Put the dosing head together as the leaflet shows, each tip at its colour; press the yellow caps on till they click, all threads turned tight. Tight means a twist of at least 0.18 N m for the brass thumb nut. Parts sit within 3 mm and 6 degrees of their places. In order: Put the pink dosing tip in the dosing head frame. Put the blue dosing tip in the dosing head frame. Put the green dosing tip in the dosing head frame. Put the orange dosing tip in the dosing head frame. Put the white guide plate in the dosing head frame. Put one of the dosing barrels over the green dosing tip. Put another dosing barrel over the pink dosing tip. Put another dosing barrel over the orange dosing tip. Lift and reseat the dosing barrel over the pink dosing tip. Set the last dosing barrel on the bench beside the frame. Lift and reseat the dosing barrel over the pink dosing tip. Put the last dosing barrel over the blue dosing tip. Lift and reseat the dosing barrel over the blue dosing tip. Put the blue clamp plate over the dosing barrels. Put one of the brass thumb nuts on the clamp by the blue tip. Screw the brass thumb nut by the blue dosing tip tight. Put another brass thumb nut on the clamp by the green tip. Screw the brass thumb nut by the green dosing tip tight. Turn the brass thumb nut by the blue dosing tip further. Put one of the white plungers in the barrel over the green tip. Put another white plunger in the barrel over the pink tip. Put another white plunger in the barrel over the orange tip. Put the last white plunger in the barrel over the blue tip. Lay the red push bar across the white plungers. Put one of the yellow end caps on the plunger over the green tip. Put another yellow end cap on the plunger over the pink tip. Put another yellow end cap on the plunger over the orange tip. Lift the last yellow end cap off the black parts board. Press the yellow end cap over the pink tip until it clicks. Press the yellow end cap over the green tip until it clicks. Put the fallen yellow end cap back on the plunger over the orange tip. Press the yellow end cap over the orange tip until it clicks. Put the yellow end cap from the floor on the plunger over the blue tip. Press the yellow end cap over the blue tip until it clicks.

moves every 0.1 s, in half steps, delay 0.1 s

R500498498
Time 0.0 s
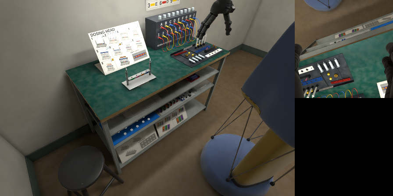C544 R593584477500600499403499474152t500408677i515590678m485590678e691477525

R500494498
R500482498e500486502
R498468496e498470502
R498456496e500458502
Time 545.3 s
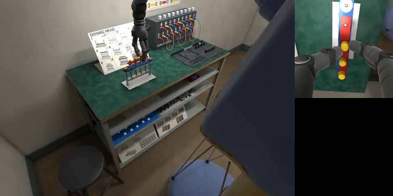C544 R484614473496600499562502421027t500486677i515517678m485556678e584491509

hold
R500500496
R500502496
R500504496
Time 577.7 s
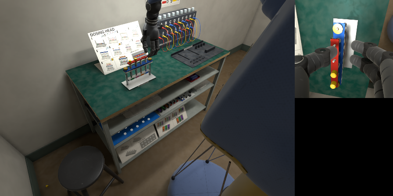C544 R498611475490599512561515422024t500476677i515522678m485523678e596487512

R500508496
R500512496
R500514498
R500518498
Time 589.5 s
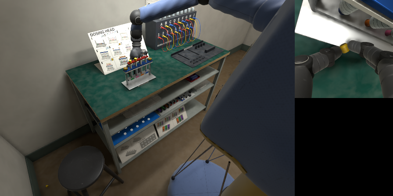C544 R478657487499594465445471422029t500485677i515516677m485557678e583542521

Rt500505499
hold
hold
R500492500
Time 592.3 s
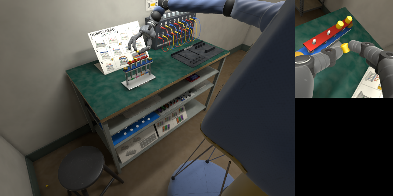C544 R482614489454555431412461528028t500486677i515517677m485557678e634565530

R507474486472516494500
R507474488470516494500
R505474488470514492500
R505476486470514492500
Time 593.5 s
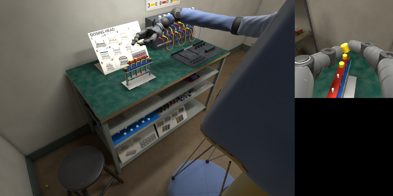C544 R487599480438514422423511563028t500486677i515517677m485557678e653594522

R507522478468504492500
R503518488480502497500
R500506494
R500500496498500500500
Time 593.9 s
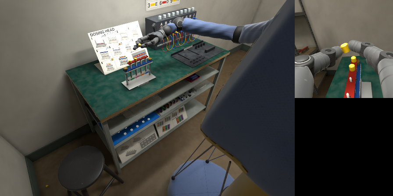C544 R488602477437503422425525562028t500486677i515517677m485557678e656603519

R500498496
hold
hold
hold
R500506496494500496500
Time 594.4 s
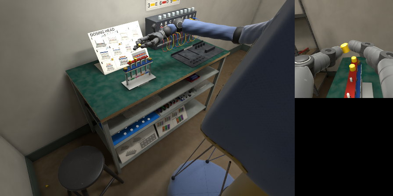C544 R488602477437502422425526561028t500486677i515517677m485557678e656603518

R500516496489500489500
R502528496487502485500
R502536496485502485500
R502540496485502487500
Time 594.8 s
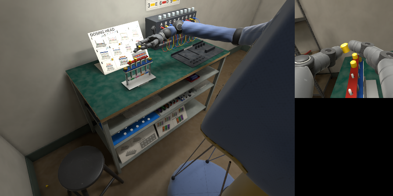C544 R489607477436501423429538559028t500486677i515517677m485557678e656607516

R502538496489500489500e504516492
R502532496492500492500e504508496
R502524496494500494500
R502514496
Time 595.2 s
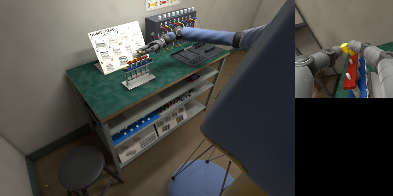C544 R489615477436499423432548556028t500486677i515517677m485557678e657611515

R502508496
hold
R500500498
hold
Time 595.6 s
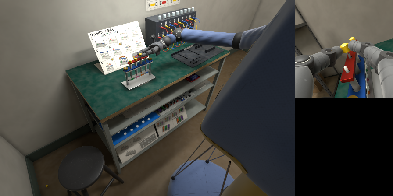C544 R489618476436499423432549555028t500486677i515517677m485557678e657611514

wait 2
R500498496
R500500496
R500502496
R498502496
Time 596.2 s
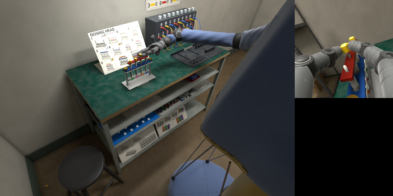C544 R489618476436499423432549555028t500486677i515517677m485557678e657611514

R498504496
R500504498
R502502498
R500502498
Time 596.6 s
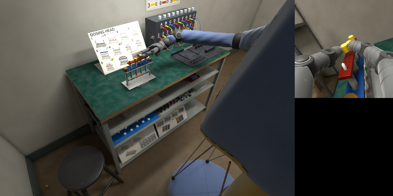C544 R489619476436499423432549555028t500486677i515517677m485557678e657611514

R500502496
R500504496
R500504498
R500502498
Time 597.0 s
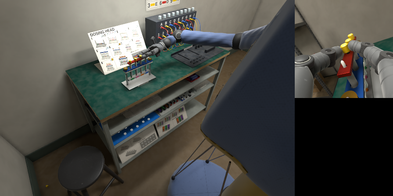C544 R489621476436499423432549555028t500486677i515517677m485557678e657612514

hold
hold
hold
Rt500498500i500502500
hold
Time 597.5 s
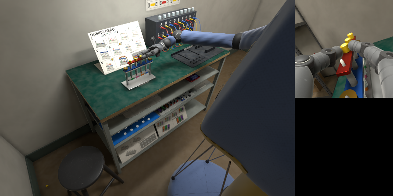C544 R489621476436499423432549555028t500486677i515517677m485557678e657612514

hold
Rt500498500i500502500
hold
Rt500498500
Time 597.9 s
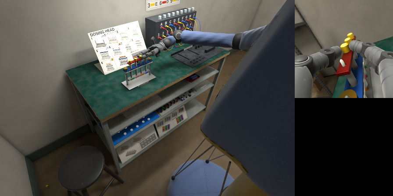C544 R489621476436499423432549555032t500484677i515520678m485557678e657612514

Rt500498500i500502500
Rt500498499i500503500
Rt500498499
Rt500498499i500503500
Rt500498500i500503501
Rt500497500i500503501
Rt500492501
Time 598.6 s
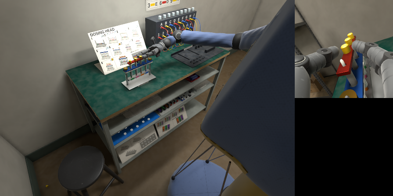C544 R489621476436499423432549555039t500479676i515525678m485557678e657612514

R498494496
R498486496t500495500i500501500
R500476498
R502466498
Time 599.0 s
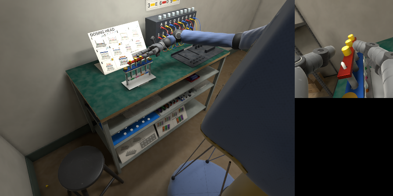C544 R489618476436499423432549555046t500472677i515526679m485557678e657611514

R500458496
R500452496
R500458498
R500466498
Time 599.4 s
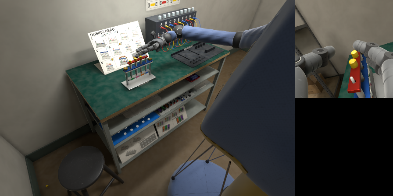C544 R489610476436499423433549555047t500472677i515526679m485557678e657610515

R498478496e498506496
hold
hold
hold
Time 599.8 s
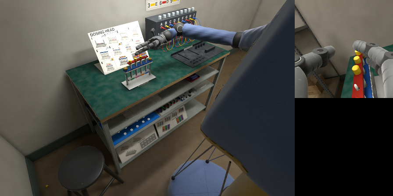C544 R489607476436499423432549555047t500472676i515526679m485557678e657610515

R500488498510500505500t500504500i500496500m500496500
R500478498520500509500m500489500
R500476496527500514500m500489500
R500480496531500516500m500488500
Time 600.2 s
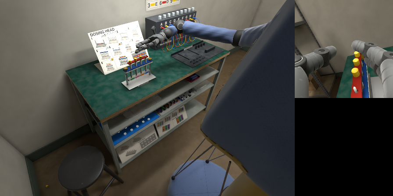C544 R489604476436505423430537561037t500476676i515523679m485548678e657605517

R500482496533498516500m500488500
R500482496535498516500m500488500
R500482498535496516500m500488500
R500484498533496514500m500487499e497450520
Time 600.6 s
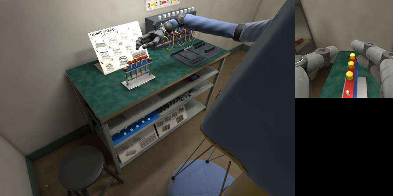C544 R489601476436516425426511566030t500476676i515523678m485535678e656597521

R500484496533494514500m500488499
R500484496535494514500t500506498i500495498m500497499
R500484496533492514500t500499500i500500499m500498500
R500484496533490514500t500499501i500501500m500497501
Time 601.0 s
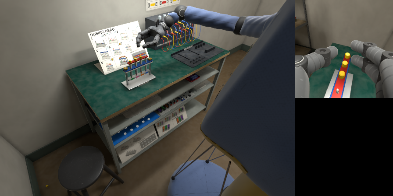C544 R489598476437528428423486562022t500479676i515520677m485526678e655587524

R500484494533490514500t500497501
R500484494533490514500m500497500
R500486496533488514500
R500486496533488514500
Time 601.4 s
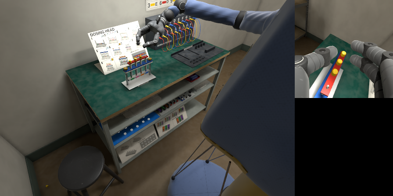C544 R489596476439539431421463549024t500476677i515522678m485523678e652579527

R500486494533488512500
R500486494533486512500
R500486494533484512500e485456509
R500486494533484512500e485454509
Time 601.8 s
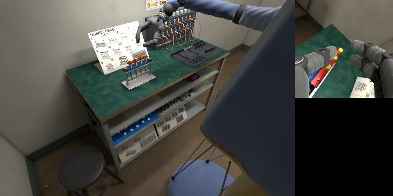C544 R489594475441550436422445529024t500476677i515522678m485523678e649570529

R500486494532484510500
R500488492532484510500
R498486492532482510500
R501488490532482510500
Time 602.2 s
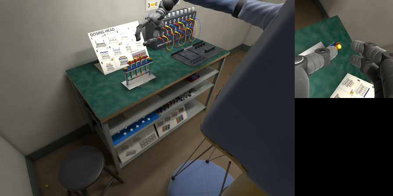C544 R490592475445560442425434504024t500476677i515522678m485523678e645562530

R501492488532480508500
R503494488530480508500
R501498490530480508500
R501502490530478508500
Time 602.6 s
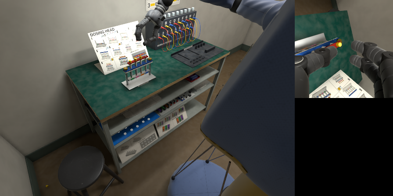C544 R490591473448569449431431477024t500476677i515522678m485523678e640555531

R501502490530478506500
R503504490530478506500e480464503
R501502490530476506500
R500504492528476504500
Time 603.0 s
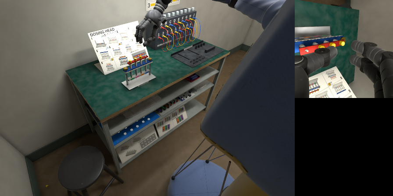C544 R490593472453577457441436451024t500476677i515522678m485523678e635547532

R498506492528476504500
R498506494528474504500
R500504492526474503500
R500504494526474501500
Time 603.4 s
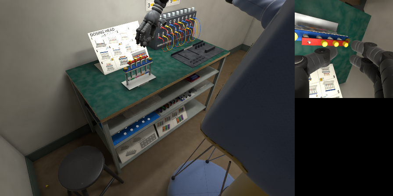C544 R490595471458584464455447428024t500476677i515522678m485523678e628541531

R500504492526474501500
R498504492526472501500e472450492
R500506494526472499500e476430491
R500504492526472499500
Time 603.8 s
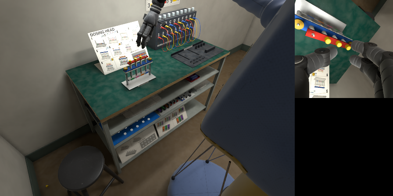C544 R490597470464589473473463411024t500476677i515522678m485523678e622530530

R500504492524472499500e472456490
R500508494524472497500e471442486
R500508496524470495500e471442486
R498506494522470495500e467442482
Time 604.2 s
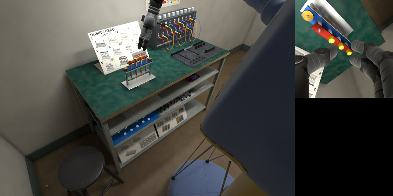C544 R491599470470594483493480402024t500476677i515522678m485523678e615518527

R498506494522470495500e469438480
R500506494522472495500
R500506494520470495500e467456480
R498508494520470493500e463436472
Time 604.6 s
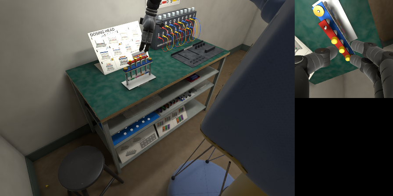C544 R491601469477597492516496401024t500476677i515522678m485523678e607506522

R498508494520470493500e460442470
R498508494521470491500
R500508494519470491500e459466474
R500512494519468489500e458446464
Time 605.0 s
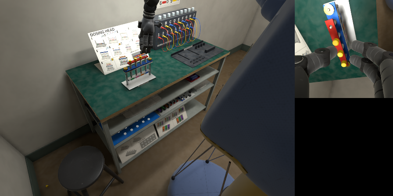C544 R490604469483599502539509408024t500476677i515522678m485523678e598495516

R500510494519468489500e456450464
R498512494517470489500e457470472
R500518496513478491500
R500522498508488494500
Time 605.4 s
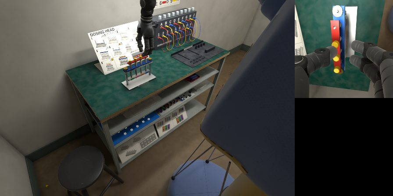C544 R490608469490599511559515421024t500476677i515522678m485523678e589487509

R500514498504494498500
hold
hold
hold
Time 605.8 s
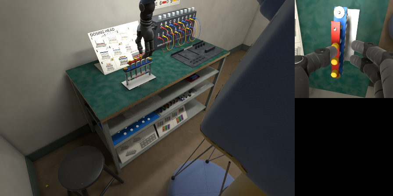C544 R491610469490599512561516422024t500476677i515522678m485523678e587487508

hold
hold
R498498496
hold
hold
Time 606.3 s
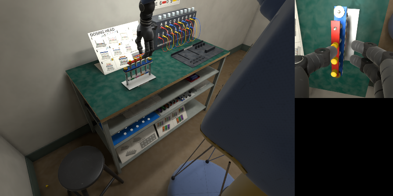C544 R490610469490599512561516422024t500476677i515522678m485523678e587487508

hold
R500500496
R500504494
R500508494
R500508496
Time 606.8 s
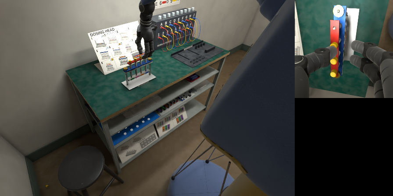C544 R490611468490599512561516422024t500476677i515522678m485523678e586488508

R500512496
R500516496
R500520498
R500524498
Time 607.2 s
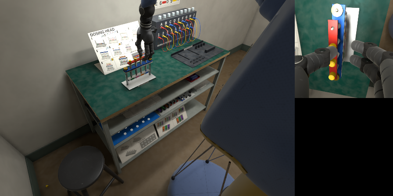C544 R490614468490599513561516422023t500477676i515522678m485523678e585490509

R500528498
R502532498
R500532498t500499502
Rt500498503
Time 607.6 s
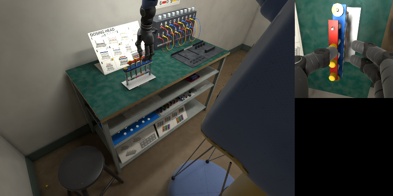C544 R490614468488598515560519423023t500477674i515522678m485523678e585491509

hold
R502528498t500498504
R502512498
R502496498t500498504e506498502
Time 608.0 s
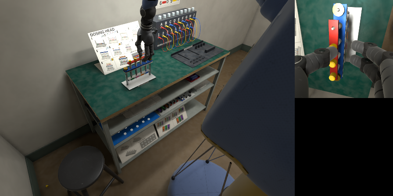C544 R490614468488598515561519423024t500476676i515522678m485523678e585490509

R502484498t500498503
R502476496
R502478496t500501499
hold
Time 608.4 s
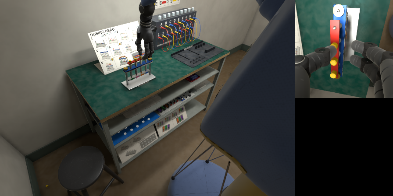C544 R490611468490599513561516422025t500475679i515522678m485523678e586488508

Rt500501498
hold
hold
R500498496
